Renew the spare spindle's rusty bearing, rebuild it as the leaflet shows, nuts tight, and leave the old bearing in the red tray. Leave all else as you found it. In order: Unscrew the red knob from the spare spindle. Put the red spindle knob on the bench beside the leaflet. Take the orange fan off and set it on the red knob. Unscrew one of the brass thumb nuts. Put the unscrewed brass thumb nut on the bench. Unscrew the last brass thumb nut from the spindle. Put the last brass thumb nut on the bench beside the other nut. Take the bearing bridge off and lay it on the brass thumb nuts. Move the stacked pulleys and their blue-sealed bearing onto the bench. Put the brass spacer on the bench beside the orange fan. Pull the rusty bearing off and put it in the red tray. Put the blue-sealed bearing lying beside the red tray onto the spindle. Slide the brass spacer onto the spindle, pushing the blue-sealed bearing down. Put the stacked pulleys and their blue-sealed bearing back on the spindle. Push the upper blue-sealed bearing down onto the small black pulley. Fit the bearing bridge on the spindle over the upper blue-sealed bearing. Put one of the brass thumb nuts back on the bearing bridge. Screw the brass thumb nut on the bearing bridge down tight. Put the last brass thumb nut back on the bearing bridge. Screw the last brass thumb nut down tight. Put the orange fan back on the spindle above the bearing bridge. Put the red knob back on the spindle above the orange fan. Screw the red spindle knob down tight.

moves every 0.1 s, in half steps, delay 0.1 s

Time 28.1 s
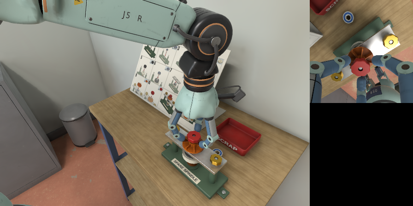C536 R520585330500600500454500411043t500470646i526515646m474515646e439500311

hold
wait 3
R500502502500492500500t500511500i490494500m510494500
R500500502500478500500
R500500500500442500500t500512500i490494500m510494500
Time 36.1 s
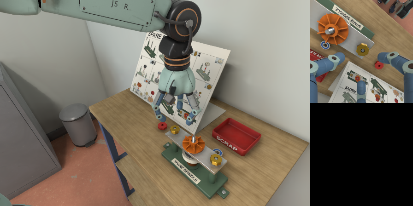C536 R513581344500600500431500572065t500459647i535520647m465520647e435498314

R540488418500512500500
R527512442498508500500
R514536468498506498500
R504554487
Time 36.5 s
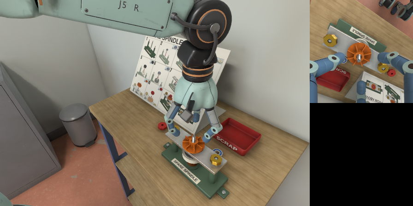C536 R520583331500600500436500577065t500459647i535520647m465520647e438499311

R500558498
R500544502
R500526500
hold
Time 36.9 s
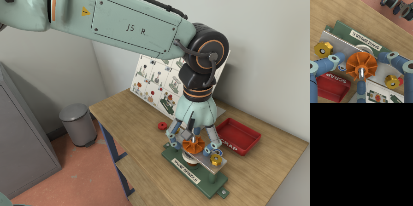C536 R520592330500600500437500577065t500459647i535520647m465520647e440501311

R498506500
hold
hold
Rt500512500i490494500m511494500
hold
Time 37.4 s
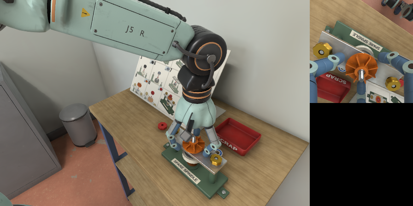C536 R520592330501600499436501577065t500459646i535520647m465520647e440501311

Rt500512500i489494500m511494500
Ri498499499m502499499
Rt500504499i494497498m507496498
Rm507496497
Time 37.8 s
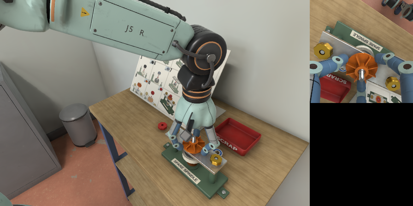C536 R520592330501600499437502577054t500466647i531517647m469518648e440500311

R500498502
R500484500
R500468500
R500460500
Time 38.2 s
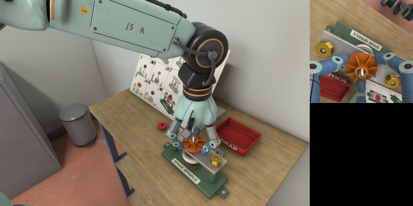C536 R520589330500600500437501577053t500465647i531517647m470517647e439500311

R500462500
R500460500
R499462504500508502500
R496464513500522502500
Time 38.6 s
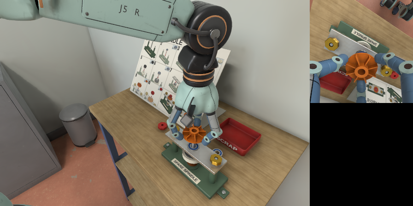C536 R520580331500600500438500579053t500465647i531517647m470517647e438499311

R486480532500538500500
R473500556500554500500i493498498m506497498
R465516573498564500500
R460526584498568500500
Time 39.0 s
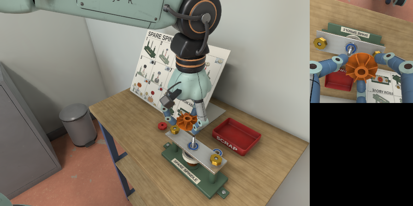C536 R515579342500600500472500596054t500465647i530517647m469517647e435498313

R458534586500568500500
R458536588500570500500
R461542579500570500500
R466554569500570500500
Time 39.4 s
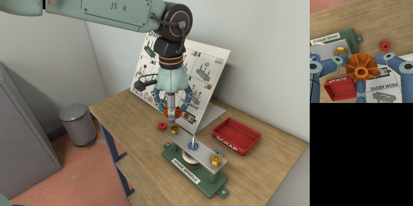C536 R506587360500600499523501597054t500465647i530517647m469517647e434499319

R471568556502570500500
R474580552502570500500
R479582543500564500500
R486574530500552500500
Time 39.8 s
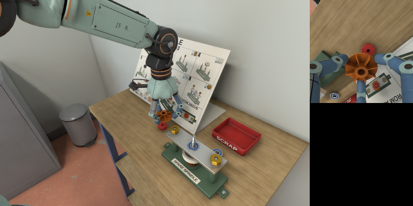C536 R500604371500600500567501575054t500465647i530517647m469517647e437504325

R492556515500534500500
R497536504
R500516502
R500506500502500498500
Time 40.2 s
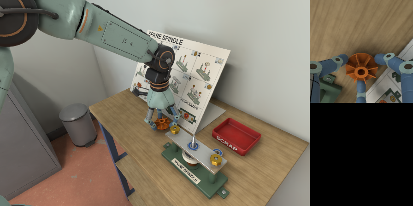C536 R499612373499600500577501564054t500465647i530517647m469517647e440506328

Rm506498499
R500500500500500500500
hold
hold
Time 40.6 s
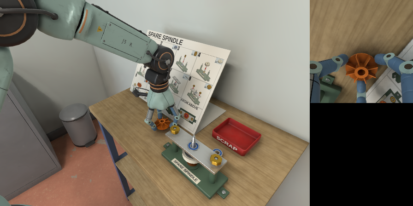C536 R499612373500600500577500563054t500466647i530517647m469518647e440506328

hold
Rt500502499i497499499m503499499
Rt500499500i500499500m500499500
Rt500498500i502501500m498501500
Rt500496500i503502500m496502500
Rt500495500i504503500m496503500
Ri503502500m498502500
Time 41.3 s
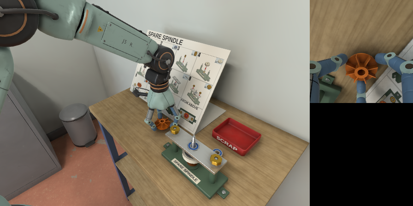C536 R499612373500600500577500564059t500463647i533518647m466519647e440506328

hold
hold
R500486500
R500462500
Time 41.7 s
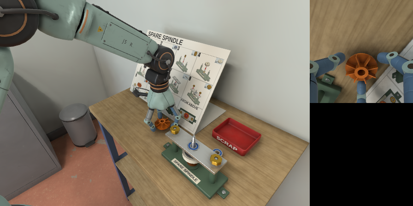C536 R499611373500600500577500564064t500460647i535520647m465521647e439506327

R505438491500522500500m500499500
R515424474500562500500
R523424457500592500500
R532428446498600500500
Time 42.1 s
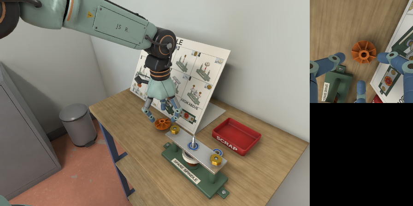C536 R502596368500600500596500529064t500460647i535520647m465520647e436501322

R536432435498604500500
R542444428498606500500t500501500
R545458422498606500500
R547472420498602500500
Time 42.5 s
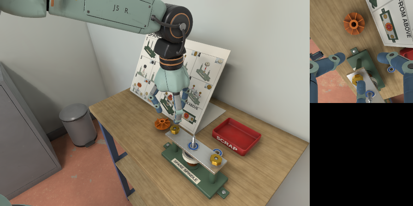C536 R511584353500600500588500452064t500460647i535520647m465520647e435499316

R548480415498604498500
R550488411498606498500
R550494413498602500500
R552498411498604500500
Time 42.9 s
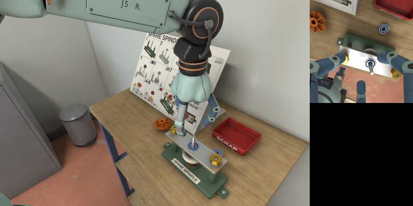C536 R521581334500600500528500404064t500460647i535520647m465520647e440500312

R546502418498604498500
R541504426498606498500
R530516446498604500500
R516538470498604500500
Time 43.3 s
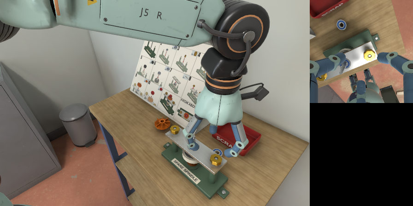C536 R530582318500600500453500412064t500460647i535520647m465520647e446503308

R507548489498604498500
R502542498498604498500
R498528500498580500500
R500514500498540500500
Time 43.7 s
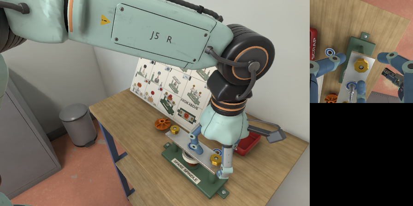C536 R531591317500600500406500465064t500460647i535520647m465520647e448505308

hold
hold
hold
Rt500513500i489494500m511494500
hold
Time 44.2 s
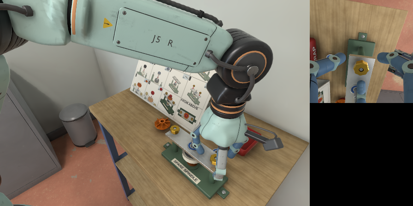C536 R531591317500600500405500469060t500463647i534519647m466519647e448505308

Rt500513500i489494500m511494500
Rt500513500i489494500m512494500
Rt500513500i489494500m511494500
Rt500511500i489493500m512493500
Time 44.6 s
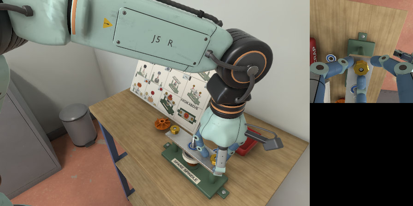C536 R531591317500600500405500469027t500480647i520512647m481511647e448505308

Rt500501499i494497499m506496499
R498500500t500505497i496497497m505497497
Rt500511495i489494494m511493493
Rt500517492i484491490m517490489
